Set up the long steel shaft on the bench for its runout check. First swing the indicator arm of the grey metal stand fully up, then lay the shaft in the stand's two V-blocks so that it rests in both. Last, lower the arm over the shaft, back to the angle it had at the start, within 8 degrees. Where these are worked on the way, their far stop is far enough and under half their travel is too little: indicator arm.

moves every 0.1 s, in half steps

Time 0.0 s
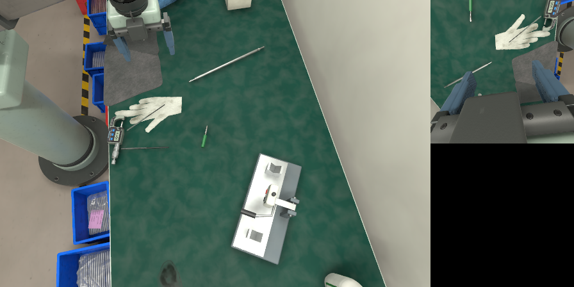C569 R459618352500600500402500482094e436569354

R500500500500500500497
R505504493
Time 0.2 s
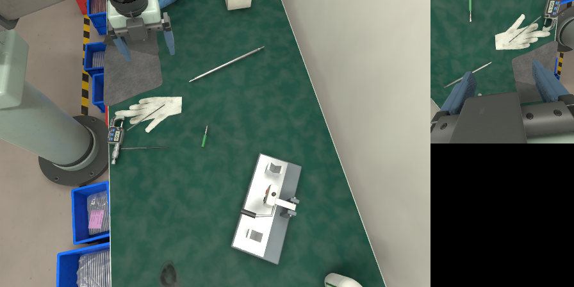C569 R459618352500600500402500482093e436569354

R514512480498498499492
R522522464493492500500
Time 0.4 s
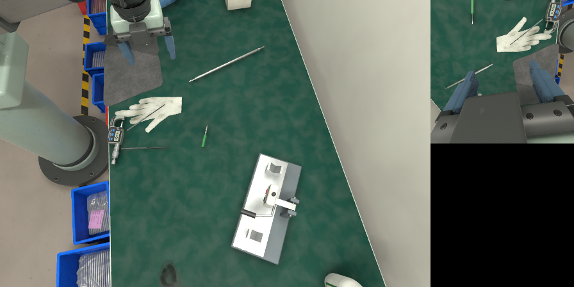C569 R461620349500600499402500480086e437570353

R531528451487486501495
R533530448482480502500
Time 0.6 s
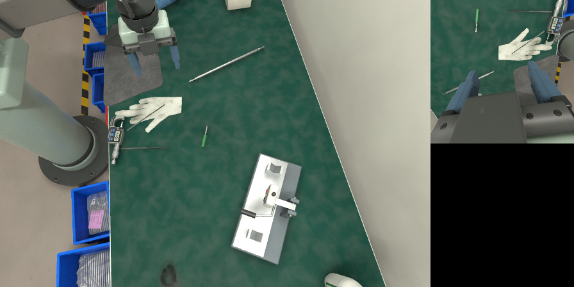C569 R465623343500600493403498475081e440573350

R531528448479474502497
R527524453476472503500
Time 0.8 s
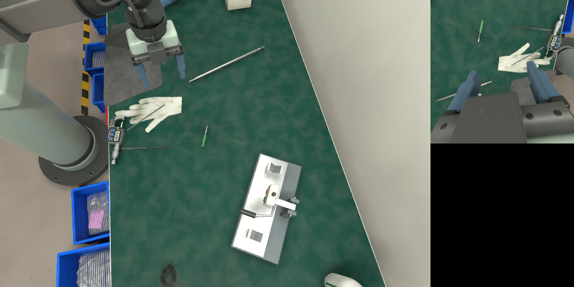C569 R468626338500599485407495465078e444576349

R525522457474474502496
R526520459474474502500
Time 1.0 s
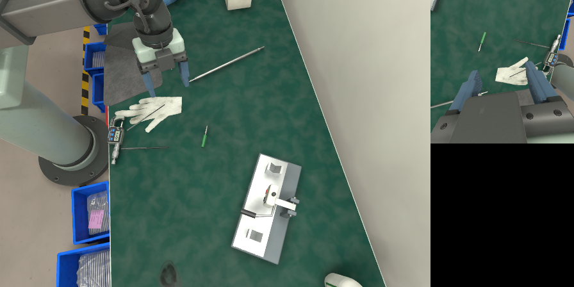C569 R471628333501597476410490457074e446579350

R526520459474472502496
R526522459474472502500
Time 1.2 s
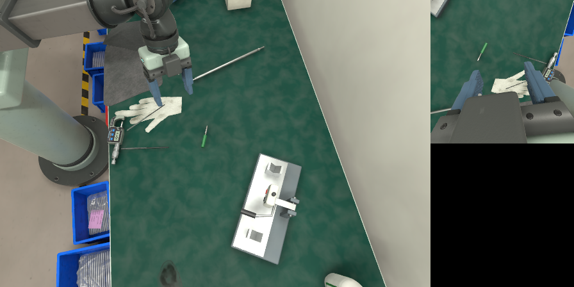C569 R474631329503594467416485448070e448582350

R524520461477474501497
R526518462477474501500
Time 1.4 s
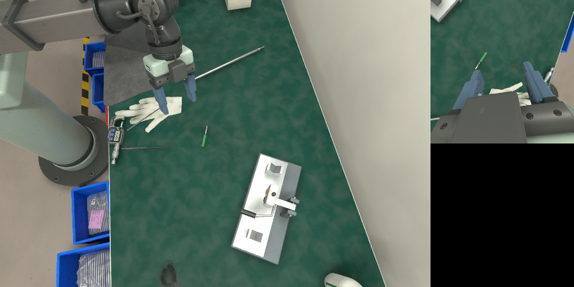C569 R476633324506591459421479442067e448586350

R527518460476472500496
R527520460474472502500
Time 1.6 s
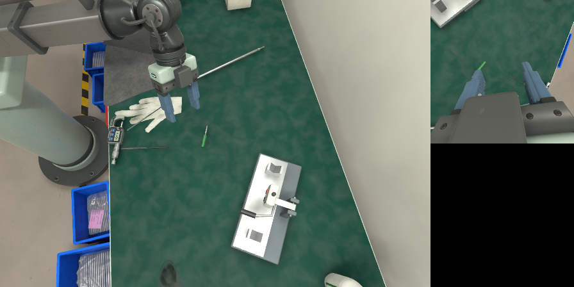C569 R479635320511587452428473436063e449590350

R524518461476474503497
R526520462477472501500
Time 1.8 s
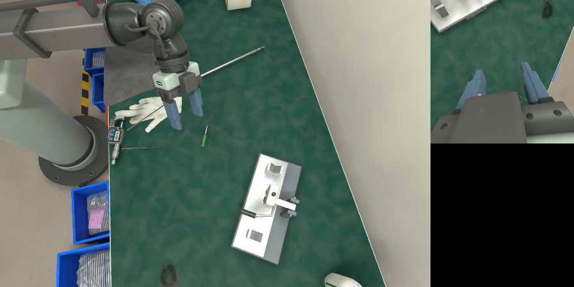C569 R482637315515582445436466431060e449594350

R526518462476472500496
R526518462474474502500
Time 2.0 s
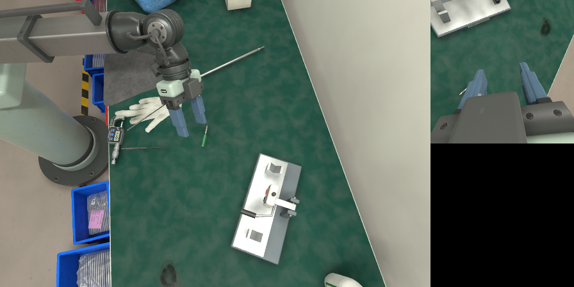C569 R485639311521577440443459428056e449598349

R529518462476472503496
R529518462477472501500
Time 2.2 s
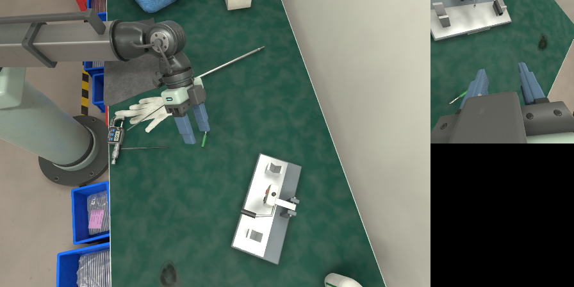C569 R488641307526572436452452427052e449603347

R528518463476474500497
R529520462474472502500
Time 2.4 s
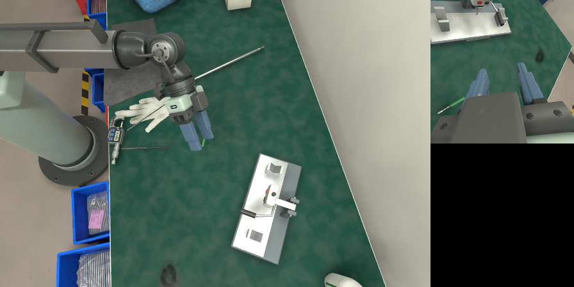C569 R492643303533566432459445427049e448607346

R528518463476472503497
R531522458477472501500
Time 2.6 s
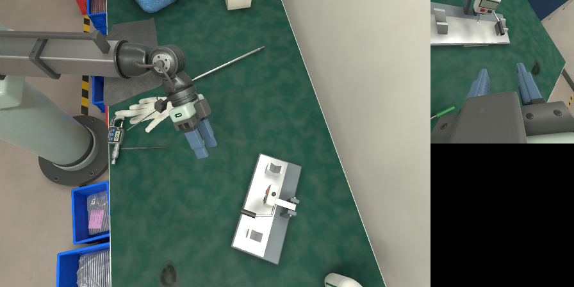C569 R495645299539560430468438428046e448612343

R537526453476472500500
R540532445480476501500
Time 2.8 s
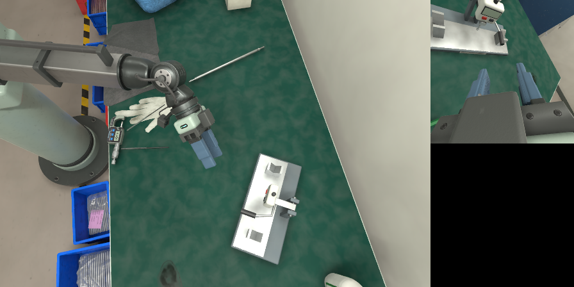C569 R499649293546554430475432431046e447618339

R541534443487486501500
R538534448493492500500
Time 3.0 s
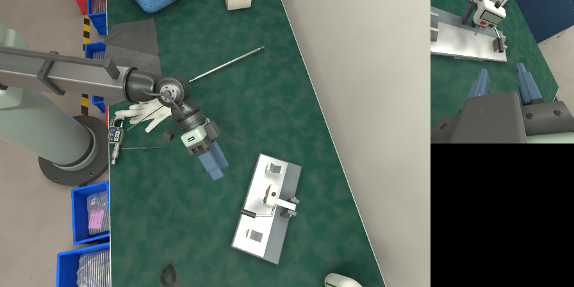C569 R504653287549551430478429433046e450623333

R528526463
R514514480
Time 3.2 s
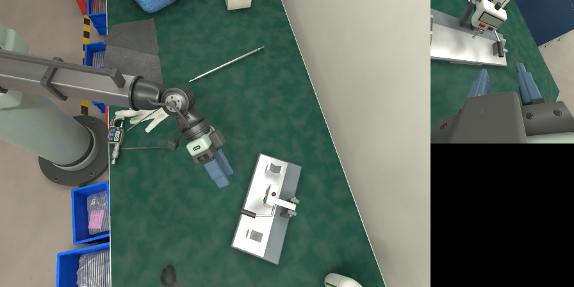C569 R506655283550551430479429433046e452626330

hold
hold
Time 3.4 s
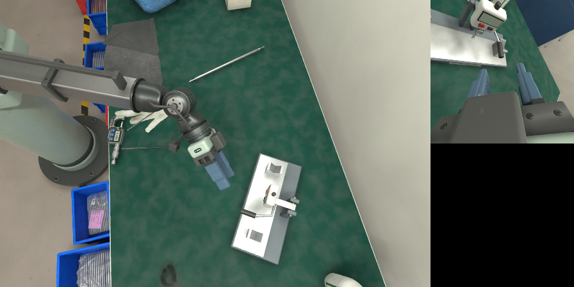C569 R506655283550551430479429433046e453627329

R501502498
R507508490
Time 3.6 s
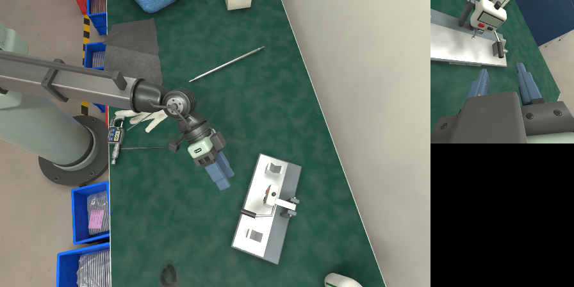C569 R507656283550551430479429433046e453627328

R515518479
R527530465499500497500
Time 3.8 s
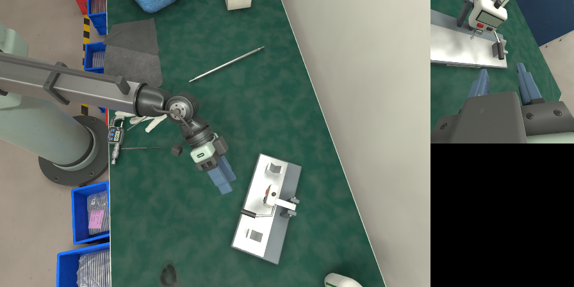C569 R508658280550551430479429433046e455628326

R536538452499500497495
R540544445501500498500
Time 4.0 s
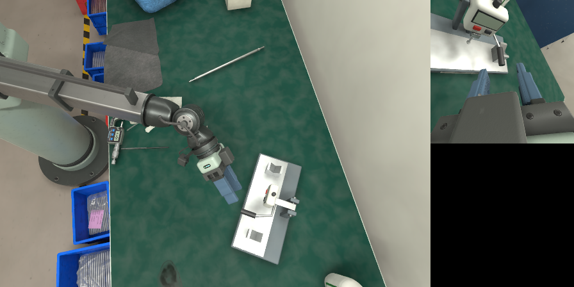C569 R513662274551550430478429433046e458632322

R539542447501500498490
R531534455
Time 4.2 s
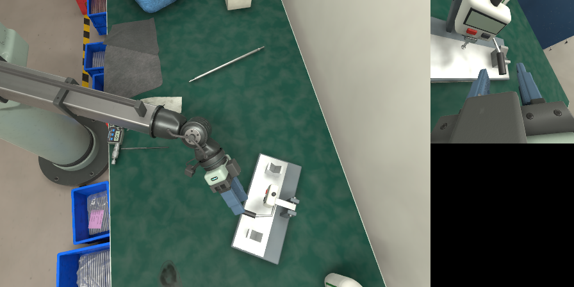C569 R517667268551550430477429433043e463637316

R523524470500500500488
R515516479
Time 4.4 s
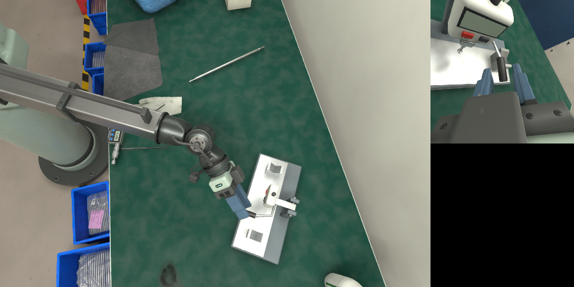C569 R519669265551550430477429433034e466639313

R511510484
R506506492
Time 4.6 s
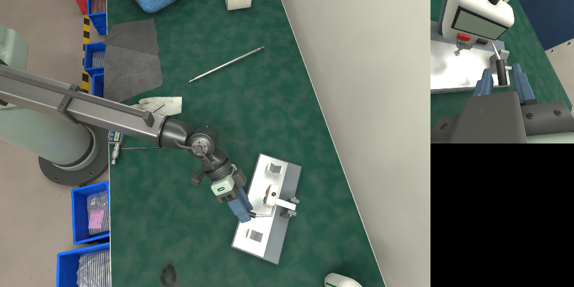C569 R520670263551550430477429433034e467640311

hold
R500500500500500500466
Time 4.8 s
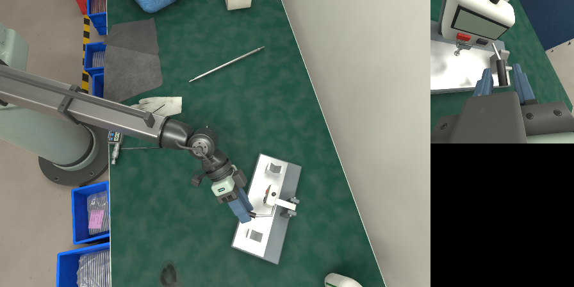C569 R520671264551550430477429433030e467641311

hold
hold
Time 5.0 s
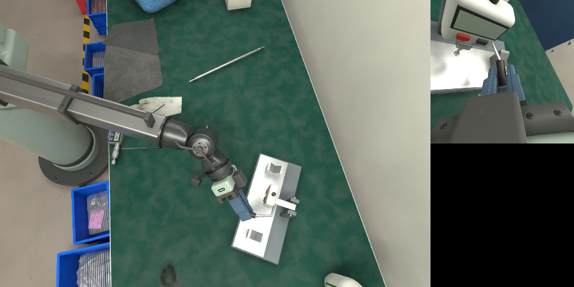C569 R520671264551550430477429433014e467641311

hold
hold
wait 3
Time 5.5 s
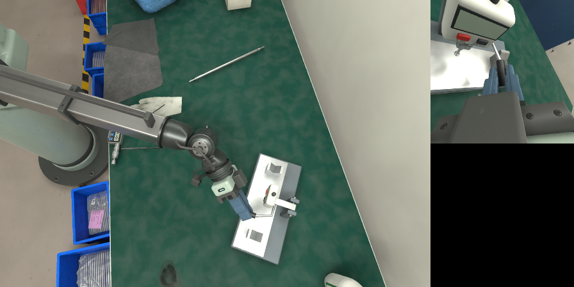C569 R520671263551550430477429433013e467641311

R500492500498500506500
R500486500497500515500
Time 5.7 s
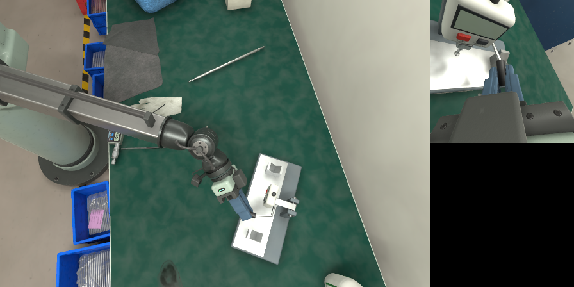C569 R520670263550551430478429433013e468640311

R500476500495498525500
R501472498493498532500
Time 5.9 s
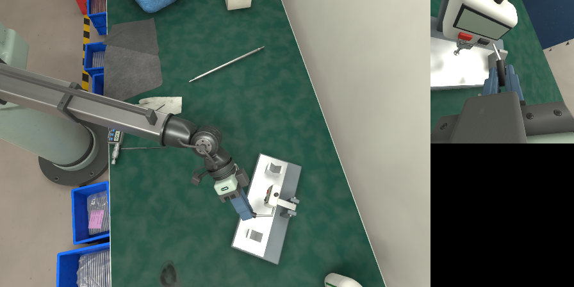C569 R520668263545555430485427434013e470636311

R504470498492496533500
R504470498492494533500
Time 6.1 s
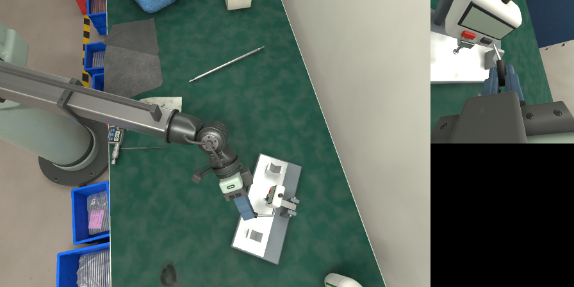C569 R520665263538559429496424435013e474631311

R507470497491494535500
R508472496491494535500
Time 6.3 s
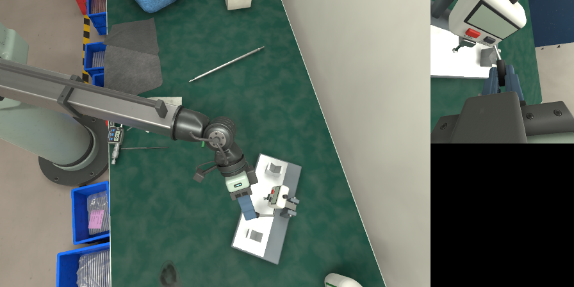C569 R521662263532561428507423437014e479627311

R511472495493492534500
R511472495493490534500
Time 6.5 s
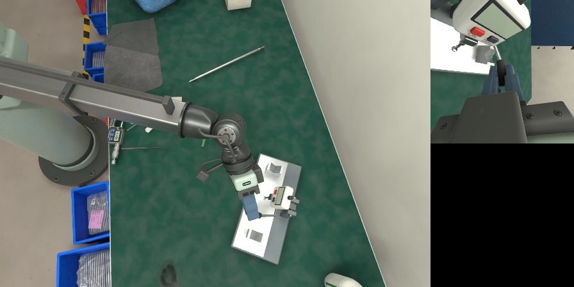C569 R522659263525564427519423439014e484623311

R512474494493490534500
R515474493493488534500
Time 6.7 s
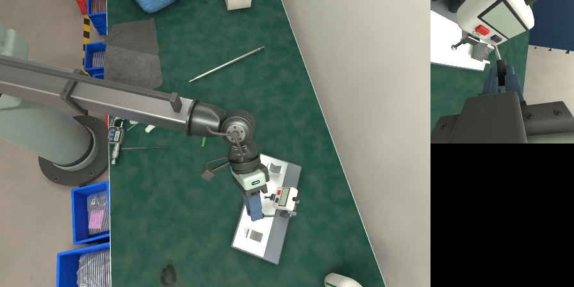C569 R523656262519565427531425441014e488620311

R517474492496488534500
R517476492496488534500
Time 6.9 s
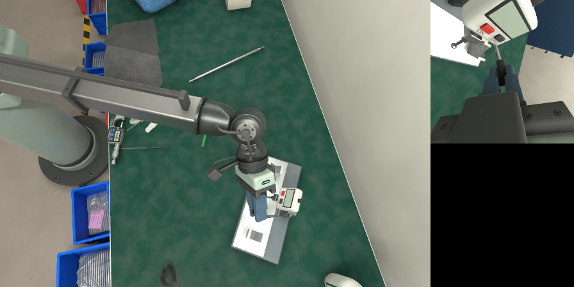C569 R525653261514567427543429443013e493616310

R517478492496486534500
R520478492496484534500
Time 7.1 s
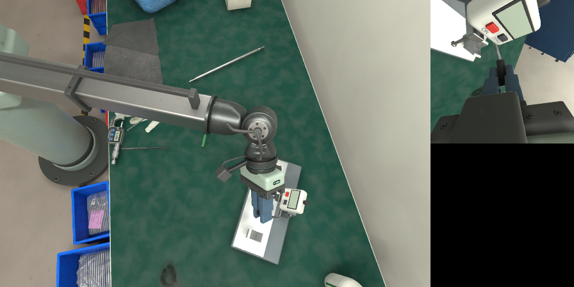C569 R527651261508568427554435446014e498614309

R520480492497484532500
R523482491499484533500
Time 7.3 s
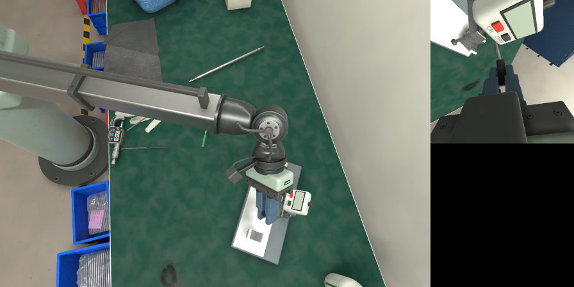C569 R529649260504568427565442450014e503612308

R523484491500484532500
R526484491502484533500
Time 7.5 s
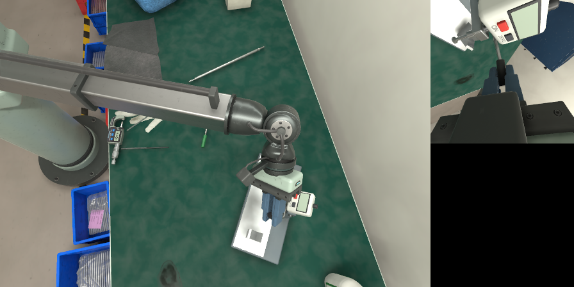C569 R532647259499569427574451453014e508610307

R526486491502482533500
R526488491503482531500
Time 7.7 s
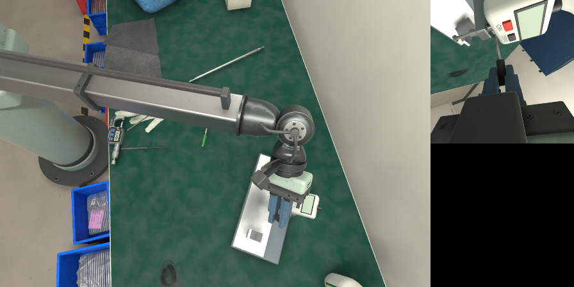C569 R535645258495569428582461457014e514608306

R525490493504482529500
R523492491504482527500
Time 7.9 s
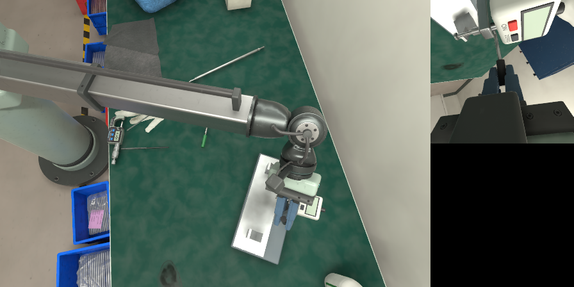C569 R537644257491569429588472462014e518607304

R519496494502486521500
R513496495503490517532
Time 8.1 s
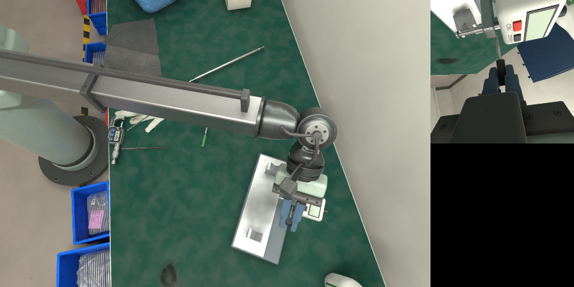C569 R540644256489569429592480466013e522606303

R507498497
R503500499
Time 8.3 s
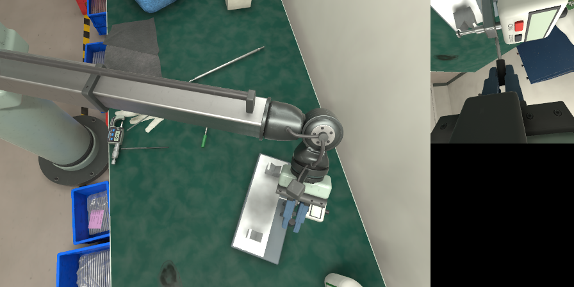C569 R540643256488570429593483468013e523606303

hold
hold
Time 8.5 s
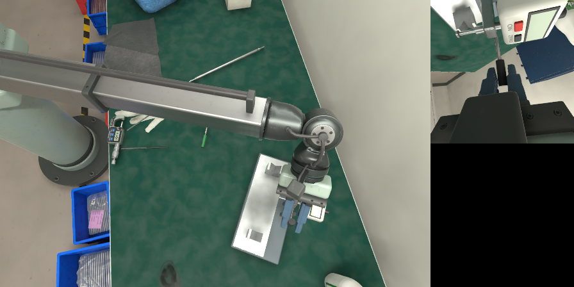C569 R541643256488570429593483468024e523606303

hold
hold
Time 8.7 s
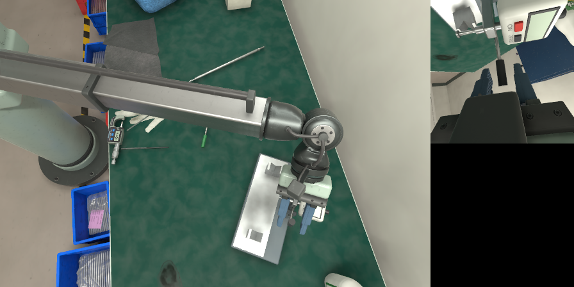C569 R541643256488570429593483468042e523606303

hold
hold
hold
